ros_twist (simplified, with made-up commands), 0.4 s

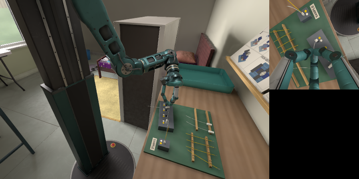R 351 242 162, 17 -33 -93, -72 60 -34, 0, tips 0 -8 152, 5 3 151, -5 3 152. Base. Camera 485 -271 572, -47 68 -55, 82 58 2

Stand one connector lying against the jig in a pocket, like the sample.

twist: {linear: {x: -0.003, y: 0.006, z: -0.001}, angular: {x: 0.00, y: 0.00, z: 0.00}}
gripper: {position: 0.000}
thumb: {thumb_x: 0.000, thumb_y: 0.000, thumb_z: 0.000}
index: {index_x: 0.002, index_y: 0.000, index_z: 0.003}
middle: {middle_x: 0.000, middle_y: 0.000, middle_z: 0.000}
cmd_vel: {linear: {x: 0.000, y: 0.000}, angular: {z: 0.000}}
